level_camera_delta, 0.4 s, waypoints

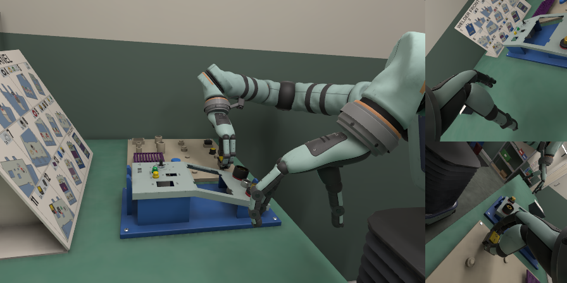R 44 264 714, -1 100 -1, 24 -1 -97, 23, tips 13 22 104, 20 58 105, 6 58 105. L 114 190 333, 0 100 0, 100 0 -2, 81, tips 13 10 103, 17 -88 105, 3 -88 105. Base. Camera 294, 2 29 96, 100 -7 0

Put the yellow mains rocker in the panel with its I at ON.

R500507500500500500485t502517495i499491498m499491497 L500500500t500501500i500500500m500500500
